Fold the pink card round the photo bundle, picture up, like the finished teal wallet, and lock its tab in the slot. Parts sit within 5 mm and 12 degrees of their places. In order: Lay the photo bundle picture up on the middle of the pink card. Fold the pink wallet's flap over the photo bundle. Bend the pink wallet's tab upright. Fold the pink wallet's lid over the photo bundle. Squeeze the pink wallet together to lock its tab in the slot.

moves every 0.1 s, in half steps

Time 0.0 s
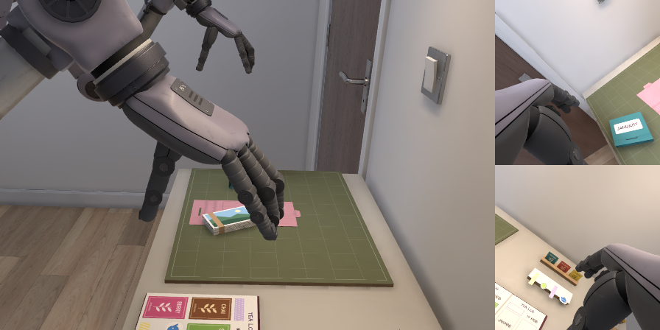C524 R493557350500600500600500499096t515488623i526605624m505606625r484606622l460602603e404557336 L489558529500600500400500501096t515512623i526395624m505394625r484394622l460398603e410569538

hold
Rm500498500
Rm500481499r501490501l500498501
Rm500456485r504458494l505476507
Rm500444462r505436467l511447495
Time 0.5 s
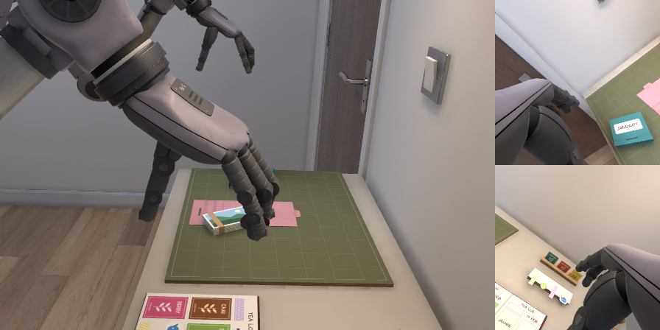C524 R493557350500600500600500499087t515488623i526605624m505574618r486579621l463589608e404557336 L489558529500600500400500501096t515512623i526395624m505394625r484394622l460398603e410569538

Ri500499500m500457456r504447447l512439467
Rm500481467r501476456l508460453
Rm500495486r500496477l502488464
Ri500501500m500498493r500499493l499501484
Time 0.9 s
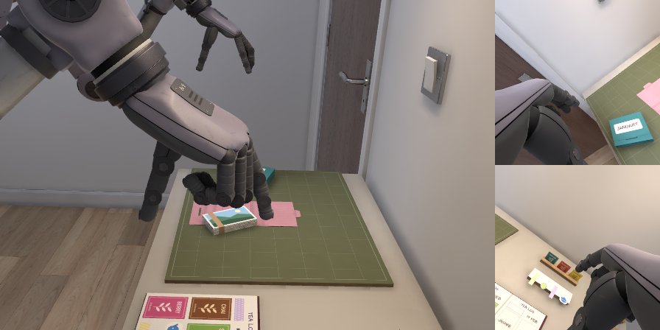C524 R493557350500600500600500499071t515488623i526604625m505544578r489540571l473537564e404557336 L489558529500600500400500501096t515512623i526395624m505394625r484394622l460398603e410569538

Rm500500495r500500495l500501494
B497501494
B489503480
Rr500500499l500500499 B480506462
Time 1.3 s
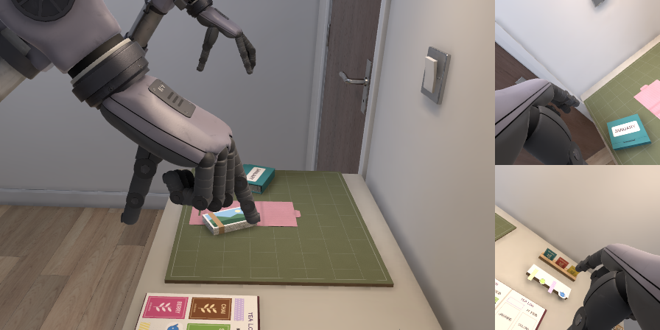C524 R487557346500600500600500496072t515488623i526605625m505544574r489540567l473538560e400557336 L489558526500600500400500505096t515512623i526395624m505394625r484394622l460398603e410569538

B472508448
B467510439
B467510438
B470509444
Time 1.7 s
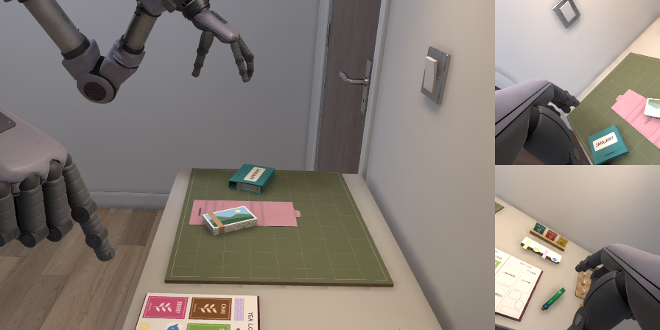C524 R453557332500600500598500478072t515488623i526605625m505544574r489540566l473538560e368557337 L487558509500600500402500522096t515512623i526395624m505394625r484394622l460398603e412569534

B478507458
B488504477
hold
hold
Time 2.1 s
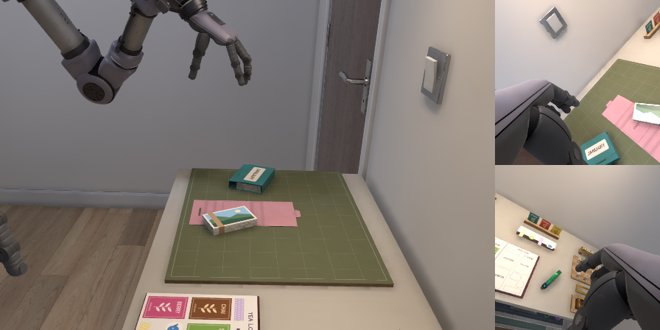C524 R442557329500600500596500472072t515488623i526605625m505544574r489540566l473538560e352557339 L486558503500600500404500528096t515512623i526395624m505394625r484394622l460398603e413569533

hold
hold
hold
hold
R507500512501490497500t500503501i500497501 L502512488500506500500t500497501i500503501m500503500r500503500l501502501
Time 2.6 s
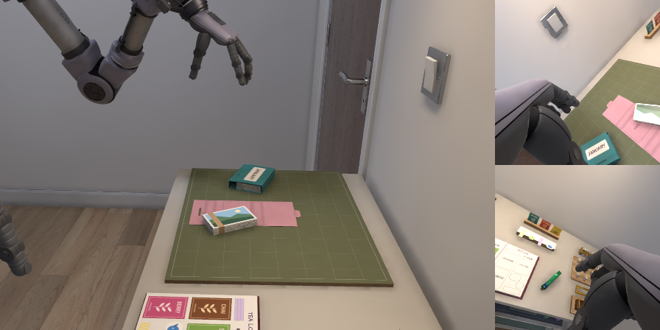C524 R442557329500600500596500472072t515488623i526605625m505544574r489540566l473538560e353557339 L487558503500600500404500528096t515512623i526395624m505394625r484394622l460398603e413569533

R517500526502478495500t500507501i499493501 L503528475500514500500t500496501i500505501m500505500r500505500l501503502
R530500544503462492500t500510501i499490501 L506548455500524500500t500495501m500505500
R541500559505450490500t500511500i499489500 L508562443500534500500t500496501i500505500m500505500r500505500
R546500568504442488500t500510499i499490498 L509572434500538500500i500501500m500501500r500505500l501502501
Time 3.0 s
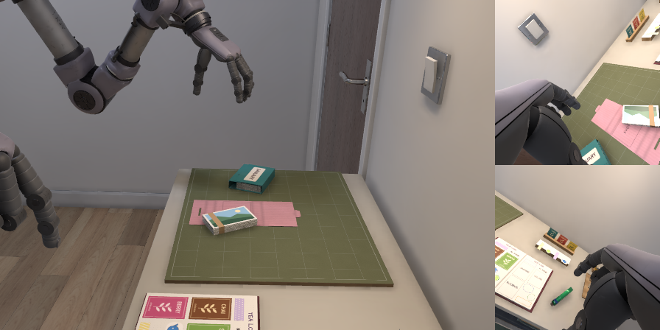C524 R448557338505600503600495497056t515498624i525594626m505544574r489540566l473538560e357560343 L488567495500600500410500543092t515507624i525400626m505399625r484399622l461401605e410574522

R544500569504442488500t500511493i499490493 L509574434500538500500t500492502i500503501m500502501l501503502
R543500567506442487500t500511489i499490489 L509572434500538500500t500499500i500501500m500501500r500501500l500499500
R545502566506442487500t500511485i499490486 L509570434499538498500i500501500m500501500l500501501
R545502566506442487500t500510489i499491490 L509570434499538498500t500494501i500504501m500502500l500501501
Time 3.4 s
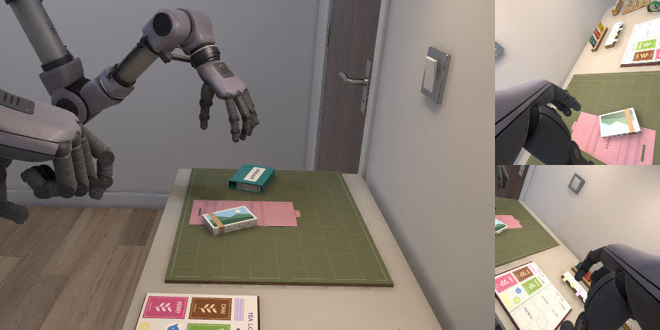C524 R458557353511599509591486539035t515512614i524580615m505544574r489540566l473538560e369563350 L490583481500600500426500567087t515504625i525403626m505401626r485402622l461402605e406577508

R545500566506444487500t500505500i500496499r500500499l500500499 L509570436500536500500t500482502i499509501m500505500
R545500566504444488500t500499499i500501499r500501500l500499500 L511570435498536501500t500480502i499510501m500506500
R544500562504444488500t500501499i500499499r500501500 L509568436497536499500m500504500r500501500
R535500551505456491500t501506496i500498502m500500499r500500499l500500499 L505554453499528498500t500514498i501493499m500498500
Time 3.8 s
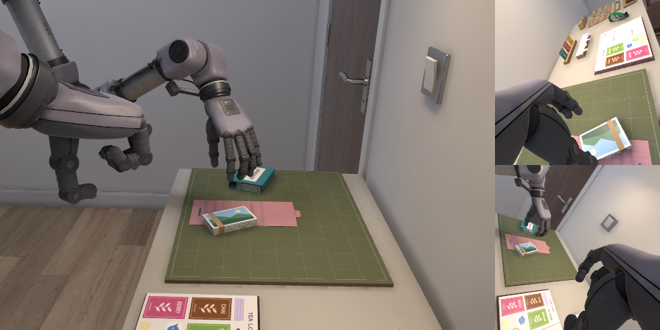C524 R468557367515597518565477572029t515516610i524576611m505544574r489541566l473537559e384562360 L492598467500600500447500585062t515486627i524412627m505406626r485402622l462404606e406576498

R522500534502470495500t501515495i499490500m500500497r500500497l500500498 L502536467500520500500
R511500517501486497500t500499500i500499499m500500501r500499500l500501500 L502516484500510500500
Rt499500500i500502499m500500501r500500501l500500501 Lt500506498i500497499
Rt499493502i500504499 L499502498t500502499
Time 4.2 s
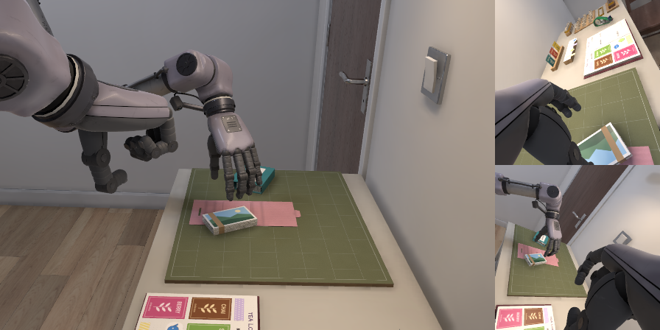C524 R471557372514597521554474580022t516522608i523573611m505544574r489540565l473538559e390561363 L492603462500600500455500589085t515503625i525404626m505403626r485403622l462404606e407575494

Rr500500501
Ri500500499 L501504502
L504522505
L509544507
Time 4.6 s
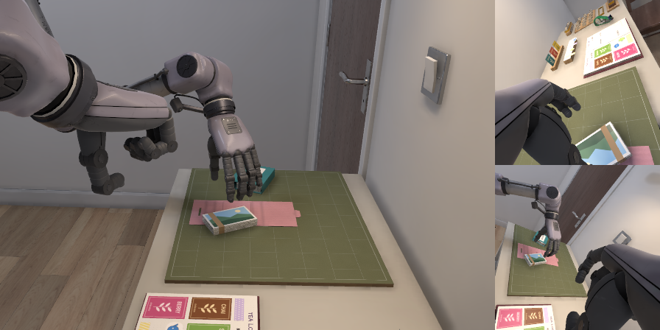C524 R471557372514597521554474580025t515519609i523574610m505544574r489540566l473537559e390561363 L492605463500600500455500589085t515503624i525403625m505403626r485403622l462404606e407576495

L511554506
L511550506500502500500
L506530504
L503510503499500498500
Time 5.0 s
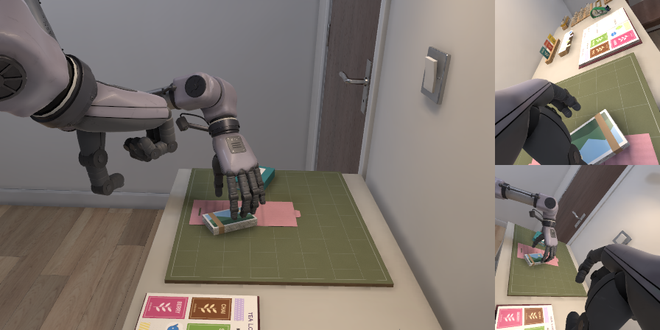C524 R471557372514597521554474580025t515519609i523574610m505544574r489540566l473537559e390561363 L494615464500600500455500590085t515503624i525403625m505403626r485403622l462404606e408576497

hold
hold
L499504498t500498500i500502500m500501500r500502500l500498499
L499510498t500499500i500501500m500500499r500504500l500501500
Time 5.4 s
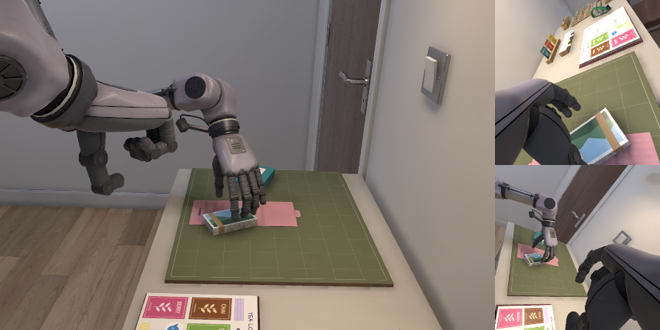C524 R471557372514597521554474580025t515519609i523574610m505544574r489540566l473537559e390561363 L495615464500600500455500589085t515503624i525403625m505403626r485403622l462404606e407576497

L499516498t500492501i500504501m500502500l501503502
L500520500t500499500i500501500m500501500r500501500l499497499
L500522500t500498500i500502500r500501500l500498499
L500522500t500492500i500505500m500503500l500501500
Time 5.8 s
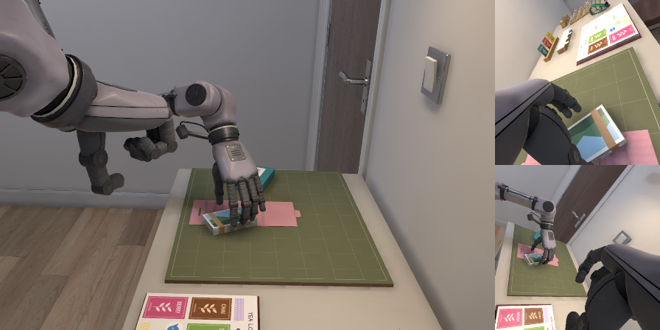C524 R471557372514597521554474580025t515519609i523574610m505544574r489540566l473537559e390561363 L494619464500600500455500589079t515500625i525406626m505405625r485406622l461403606e407576497

L502516499t500500499i500501500m500502500l500501501
L500510500t500495500i500502500m500502500l501503502
L500504500t500505500i500498500l501504502
Ll501503501
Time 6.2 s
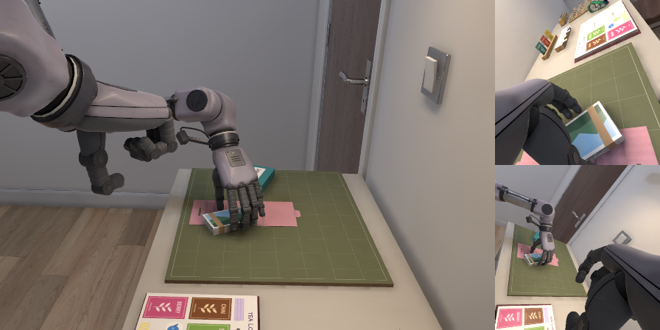C524 R471557372514597521554474580025t515519609i523574610m505544574r489540566l473537559e390561363 L494622464500600500455500589073t515496625i525409626m505407625r485407622l462406607e407576497

Lt500504500
hold
Lm500502500r500502500l500501501
Lt500496500i500504500m500505500r500505500l501504501
Lt500493500i499507500m500508500r501508500l501507500
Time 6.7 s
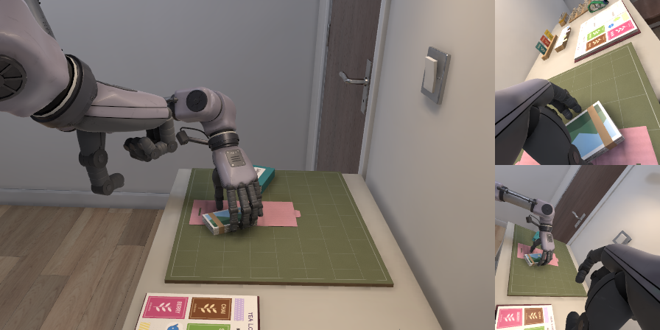C524 R471557372514597521554474580025t515519609i523574610m505544574r489540566l473537559e390561363 L495622464500600500455500589076t515499625i525408626m505409625r485409622l463412609e407576497

Lt500490500i499510500m500510500r501510500l502509500
Lt500490500i499510500m500511500r501511500l502509500
Lt500490500i499510500m500499500r501506500l501503500
Lt500501500i500499500m500499500
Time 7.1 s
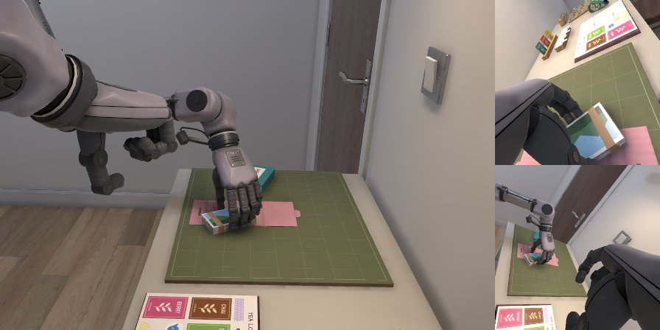C524 R471557372514597521554474580025t515519609i523574610m505544574r489540566l473537559e390561363 L495622464500600500455500589059t515492625i524418626m505418626r486419622l466422610e407576497

Lt500495500i500499500m500500499r500500499
Lt500490499i500502499m500504499r500501500
Lt500489499i500505499
Lt500489499i500506499m500505500
Lt500489499i499507500m500506500l500502500
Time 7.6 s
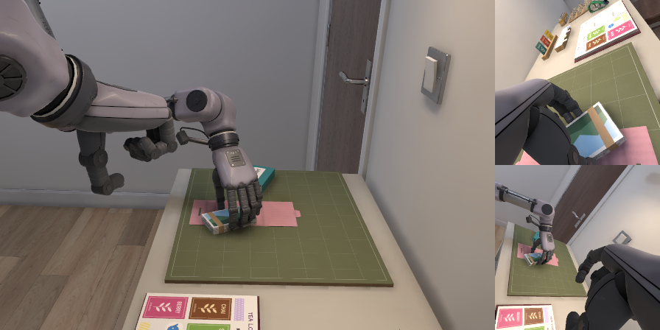C524 R471557372514597521554474580025t515519609i523574610m505544574r489540566l473537559e390561363 L495622464500600500455500589058t515490624i524417625m505417625r486419622l465421610e407576497

Lr500502500
hold
Lt501488499r500502500
hold
L500492500
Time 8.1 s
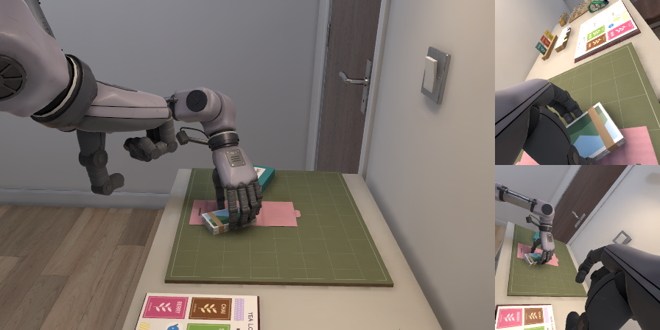C524 R471557372514597521554474580025t515519609i523574610m505544574r489540566l473537559e390561363 L494621464500600500455500589058t515491624i524418626m505418625r486419622l466423610e407576497

L500484500
L500470500
L500458500
L502440499
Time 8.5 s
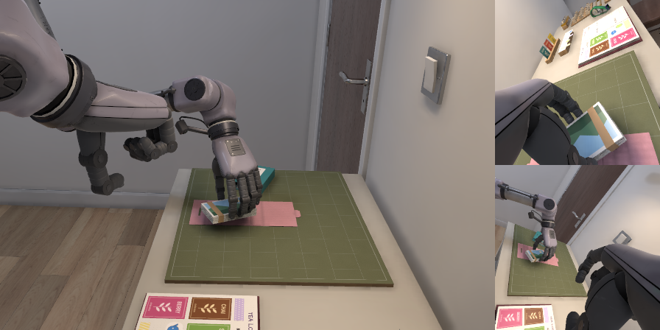C524 R471557372514597521554474580025t515519609i523574610m505544574r489540566l473537559e390561363 L494614464500600500455500589058t515491624i524418626m505418626r486419622l466423610e407576497

L502428499
L500418500
L499414498
L499410498
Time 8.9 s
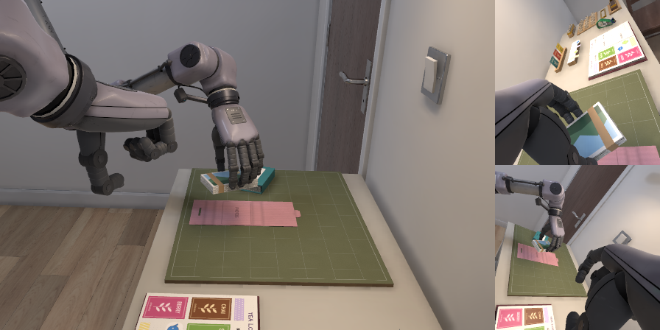C524 R471557372514597521554474580025t515519609i523574610m505544574r489540566l473537559e390561363 L494597463501600500455500589058t515490624i524418626m505418626r486419622l466423610e410575496

L502410499
L503410501
L500412500
L500410500
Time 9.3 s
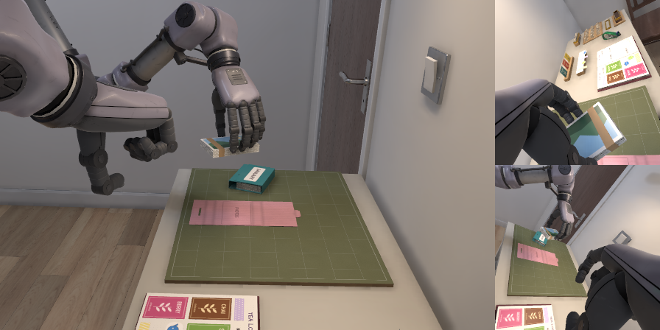C524 R471557372514597521554474580025t515519609i523574610m505544574r489540566l473537559e390561363 L494578463501600500455501589058t515490624i524418626m505418626r486419622l466423610e417571494

L500416500
R500500500 L502432499
L500456500
L500478500
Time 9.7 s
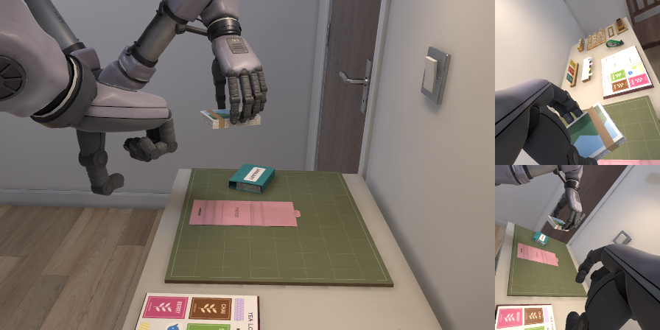C524 R471557372514597521554474580025t515519609i523574610m505544574r489540566l473537559e390561363 L494565463500600500455500589058t515490624i524418626m505418626r486419622l466423610e423567492

hold
L500500500
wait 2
B500503498
B498507495
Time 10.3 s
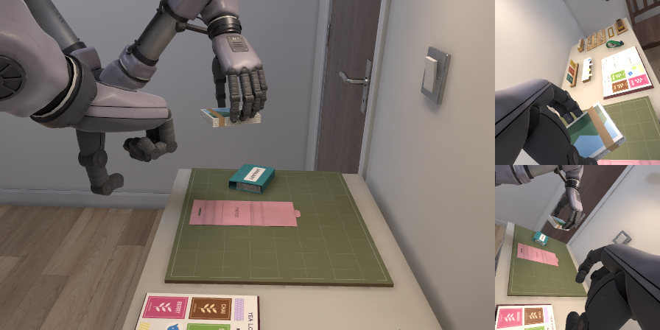C524 R471557372514597521554474580025t515519609i523574610m505544574r489540566l473537559e390561363 L494565463500600500455500589058t515490624i524418626m505418626r486419622l466423610e424566492

B497512491
B495518487
B494524483
B493528479
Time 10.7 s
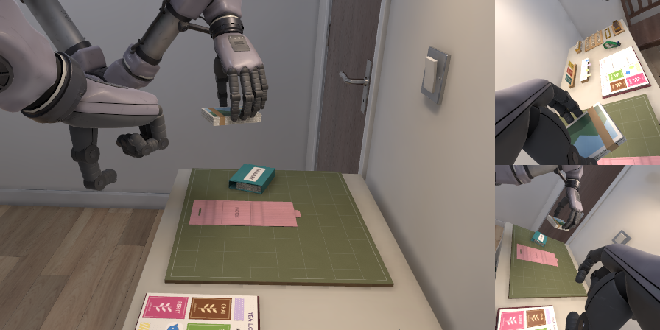C524 R468557375515597521557474578025t515519609i523574610m505544574r489540566l473537559e387561370 L495565466500600500459500591058t515490624i524418626m505418626r486419622l466423610e426566497

B492532475
B491537472
B490542469
B489546466
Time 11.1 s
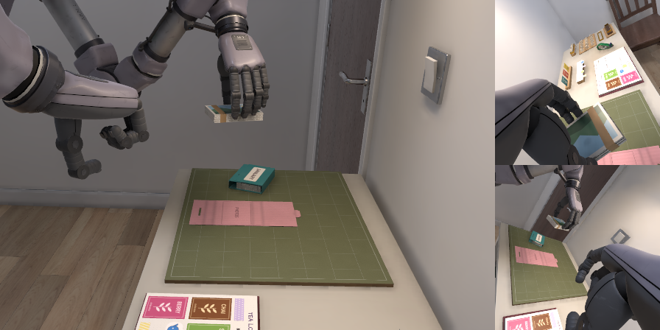C524 R462557382517597520563474573025t515519609i523574610m505544574r489540566l473537559e380561383 L496565470500600500466500594058t515490624i524418626m505418626r486419622l466423610e430566506

B489550463
B488554460
B487559456
B486562454
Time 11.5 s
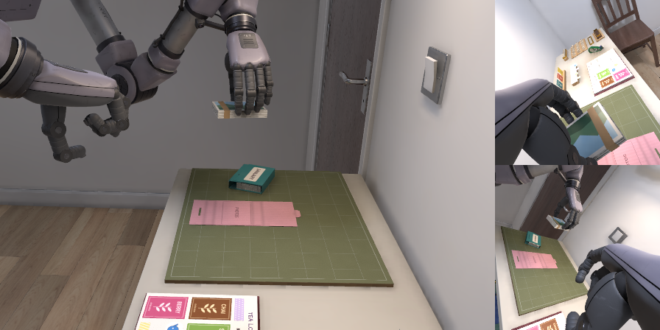C524 R454557392519597517572474565025t515519609i523574610m505544574r489540566l473537559e373561403 L499565476500600500478500597058t515490624i524418626m505418626r486419622l466423610e437566520

B486563453
B486566451
B485569449
B485572447
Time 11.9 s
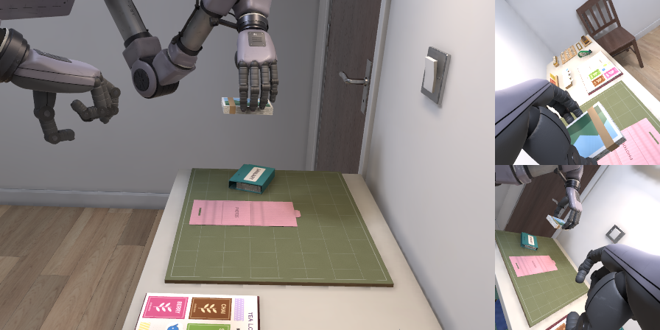C524 R447557407522597514580474554025t515519609i523574610m505544574r489540566l473537559e368561430 L503565483500600500492500600058t515490624i524418626m505418626r486419622l466423610e448566536

B485571447
B484573445
B484573446
B484575445
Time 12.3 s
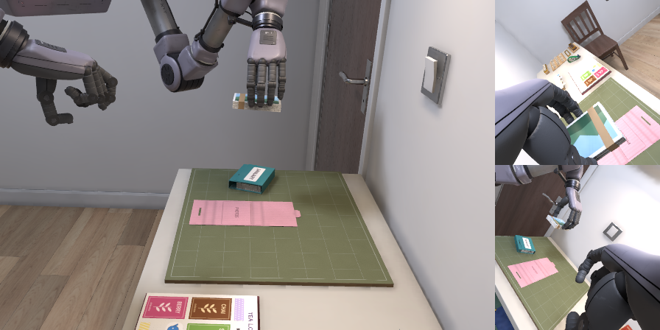C524 R440557424524597511588474540025t515519609i523574610m505544574r489540566l473537559e367561459 L508565490500600500508500600058t515490624i524418626m505418626r486419622l466423610e463566551

B484575445
B484574445
B485573445
B485572447
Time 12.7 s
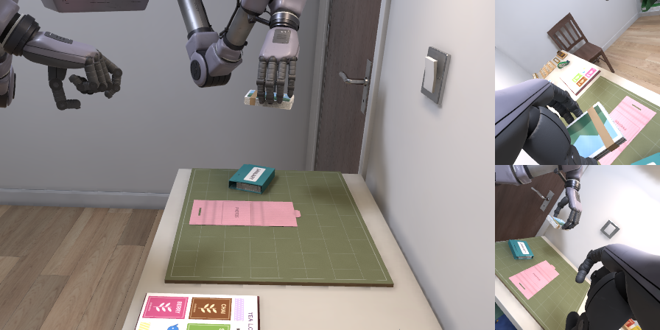C524 R438557442525597507593474525025t515519609i523574610m505544574r489540566l473537559e371561488 L515565497500600500524500597058t515490624i524418626m505418626r486419622l466423610e480566564

B485572447
B485569449
B485567450
B486562453
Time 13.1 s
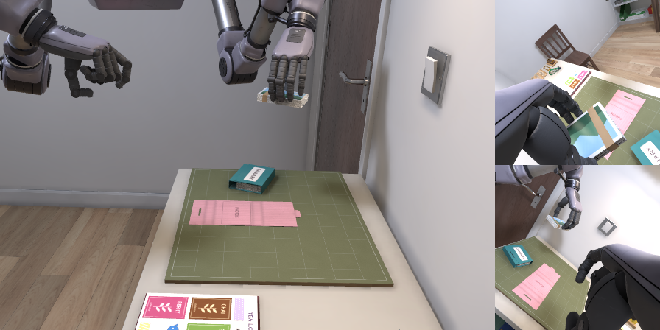C524 R438557460526597503596474511025t515519609i523574610m505544574r489540566l473537559e379561515 L523565501500600500539500592058t515490624i524418626m505418626r486419622l466423610e498566573

B487561454
B487558457
B488554460
B488551462
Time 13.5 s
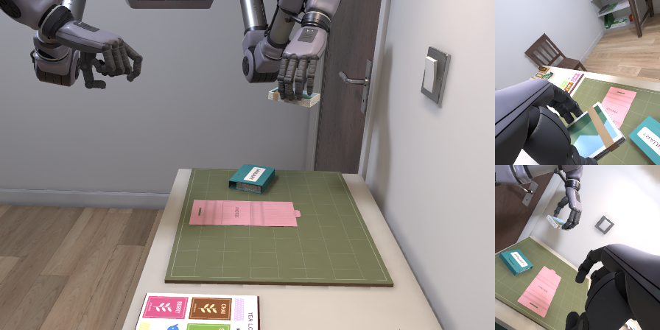C524 R440557474526597500597474498025t515519609i523574610m505544574r489540566l473537559e388561537 L529565504500600500550500586058t515490624i524418626m505418626r486419622l466423610e514566579

B489546466
B490541469
B491537472
B492532476
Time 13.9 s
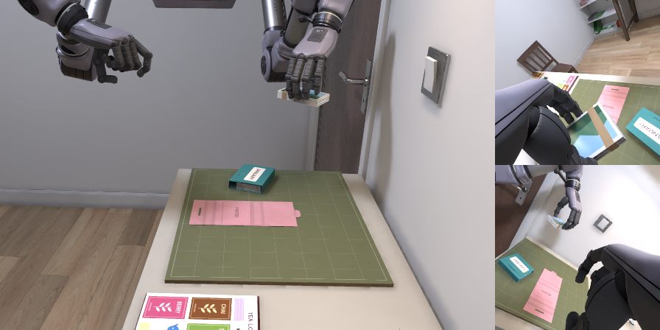C524 R442557484526597497596474489025t515519609i523574610m505544574r489540566l473537559e397561552 L534565506500600500558500581058t515490624i524418626m505418626r486419622l466423610e527566581

B493528479
Lt502488499m500506498r500502499 B494523483
B496518487
B497512491
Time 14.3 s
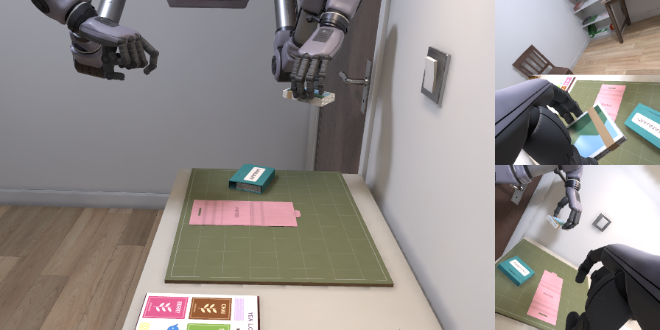C524 R444557490526597496595474484025t515519609i523574610m505544574r489540566l473537559e403561560 L537565507500600500562500578058t516491624i524418626m505418625r486420621l466423610e534566582

B498505495
Lt500487500m500505499
hold
hold
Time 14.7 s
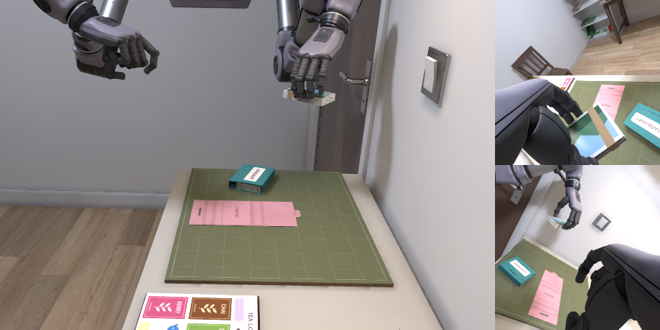C524 R444557491525597496595474483025t515519609i523574610m505544574r489540566l473537559e403561561 L537565507500600500563500578058t516491625i524418626m505419625r486420621l466423610e534566583

hold
hold
R500502500 L500502500
R500510500e500510500 L500508500t499487499e500510500
R500522500e500522500 L500520500e500522498
